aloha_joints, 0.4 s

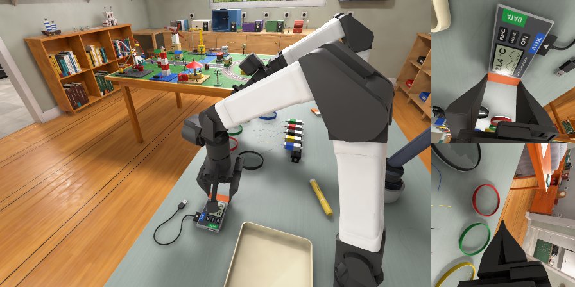R joints 16 18 106 11 62 63, 478 -60 107, 46 62 -63, 36 52 78, 0. L joints 11 18 106 51 78 -67, 395 239 17, 3 -22 -97, 98 21 -2, 60. Camera 207 589 478, 40 -71 -58, -88 -47 -3
[0.189, 0.320, 1.851, 0.896, 1.357, -1.163, 0.80, 0.281, 0.316, 1.850, 0.200, 1.081, 1.102, 0.00]

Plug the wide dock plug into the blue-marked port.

[0.181, 0.315, 1.859, 0.923, 1.359, -1.329, 0.66, 0.281, 0.316, 1.850, 0.200, 1.081, 1.102, 0.00]
